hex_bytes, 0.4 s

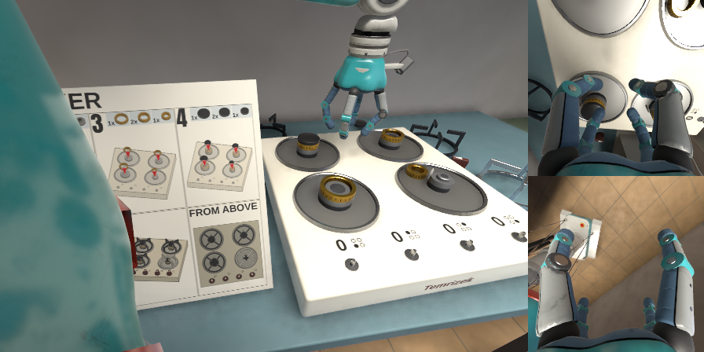R 407 -6 -234, 0 100 1, 15 1 -99, 126, tips 0 -73 123, 72 0 123, 0 72 123, -72 0 123. L 166 199 417, -1 100 -1, 88 0 -48, 50, tips 0 31 123, 32 0 123, 0 -32 124, -31 0 123. Base. Head 52 38. Camera 341, 0 61 79, 100 0 0

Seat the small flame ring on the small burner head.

800800800800800800000800800800800800800800800800800800800883CA888B80E7FA5A59BC800800800800800800800800800800800800800800800800800
